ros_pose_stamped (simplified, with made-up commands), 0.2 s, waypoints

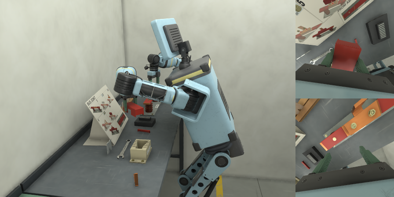R 361 -366 205, 1 0 -100, -35 -94 0, 89. L 415 84 181, 1 -1 -100, -68 -73 0, 57. Base. Camera -72 1593 724, 23 -93 -29, -97 -23 -4
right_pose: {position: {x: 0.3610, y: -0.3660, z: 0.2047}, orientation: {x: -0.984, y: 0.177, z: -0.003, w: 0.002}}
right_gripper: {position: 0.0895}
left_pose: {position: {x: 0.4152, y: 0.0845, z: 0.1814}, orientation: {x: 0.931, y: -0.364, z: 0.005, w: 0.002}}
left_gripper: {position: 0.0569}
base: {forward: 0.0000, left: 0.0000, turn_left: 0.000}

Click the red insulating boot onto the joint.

right_pose: {position: {x: 0.3608, y: -0.3662, z: 0.2045}, orientation: {x: -0.984, y: 0.177, z: -0.003, w: 0.002}}
left_pose: {position: {x: 0.4152, y: 0.0847, z: 0.1816}, orientation: {x: 0.932, y: -0.363, z: 0.004, w: 0.002}}
left_gripper: {position: 0.0479}
base: {forward: 0.0009, left: -0.0022, turn_left: -0.012}
